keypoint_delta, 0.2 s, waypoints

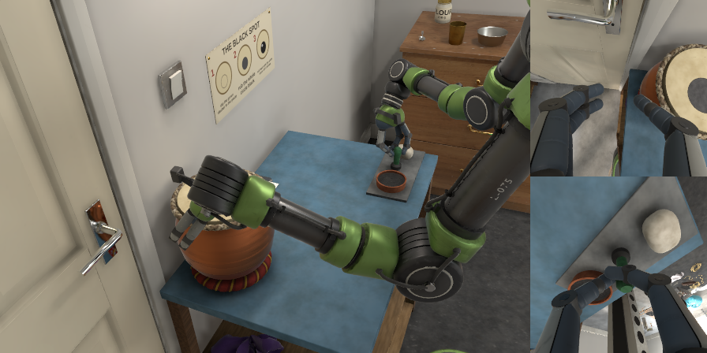R 326 871 1299, 15 97 -18, 90 -6 43, 2, tips 0 -11 143, 12 -8 135, -12 24 147. L -197 632 725, -53 82 23, 40 0 92, 40, tips 0 29 145, 12 -28 147, -12 -28 147. Base. Camera 1684, -5 58 81, 100 8 0

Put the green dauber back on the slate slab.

R500500500495501497505500502t500497500i500503500m500502499 L500500500498500496502500504t500500500i500500500m500500500 B500500500
